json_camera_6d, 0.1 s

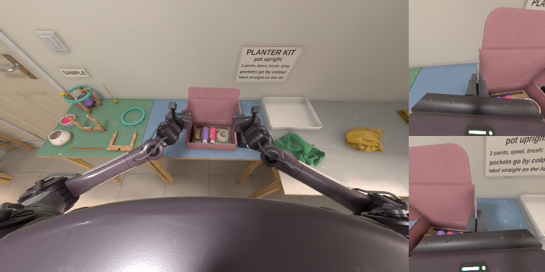R 167 -107 663, -11 -57 81, 99 -12 6, 2. L -87 -121 672, 23 -55 80, 97 22 -12, 2. Base. Head 0 58. Camera 685, 0 -53 -85
{"right": {"position": [0.167, -0.107, 0.663], "rotation": [-0.062, -0.813, -0.578, 0.992, -0.117, 0.058], "gripper": 0.002}, "left": {"position": [-0.087, -0.121, 0.672], "rotation": [0.112, -0.803, -0.585, 0.967, 0.222, -0.121], "gripper": 0.002}, "base": [0.000, 0.000, 0.000], "head": [0.001, 1.014]}

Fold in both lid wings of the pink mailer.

{"right": {"position": [0.159, -0.090, 0.664], "rotation": [0.005, -0.766, -0.643, 1.000, 0.014, -0.008], "gripper": 0.003}, "left": {"position": [-0.080, -0.103, 0.672], "rotation": [0.034, -0.762, -0.647, 0.994, 0.093, -0.058], "gripper": 0.003}, "base": [0.000, 0.000, 0.000], "head": [0.001, 1.014]}
